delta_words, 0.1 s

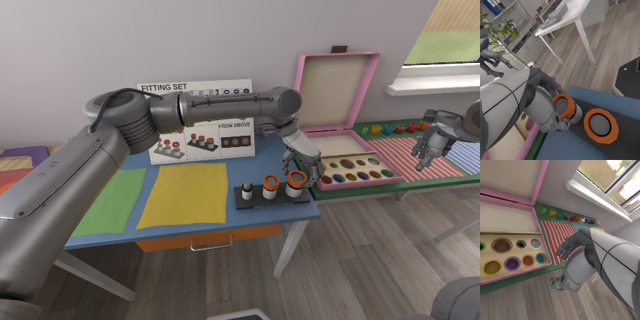R 518 342 381, 0 100 0, 60 0 80, 50, tips 13 17 134, 25 84 135, 7 84 135, -11 44 71. L 175 404 369, 0 100 -1, -85 0 53, 54, tips 13 -15 134, 26 -85 136, 6 -86 136, -11 -47 60. Base. Head -8 42. Camera 1250, 0 67 74, 100 0 0

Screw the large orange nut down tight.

R right 0 open 1t500499500m501500500r500500500 L right 0 tipaway 0 open 8t500503500i500496500m500495499r500501506 B500500500 E501500
